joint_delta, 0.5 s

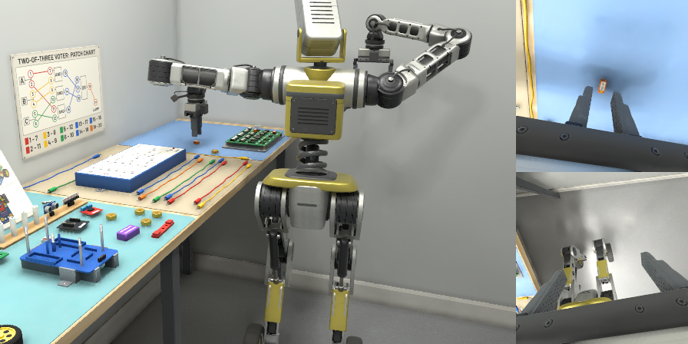R joints 133 49 -97 120 -53 99 -108, 309 -171 266, 0 -1 -100, 0 -100 1, 110. L joints 70 112 -80 121 -88 79 -89, 246 479 49, 0 -1 -100, 99 -14 0, 28. Torso joints 327. Base. Camera -1693 -133 536, 94 18 -30, 19 -98 2

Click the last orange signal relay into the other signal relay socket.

L489496480498482471521493
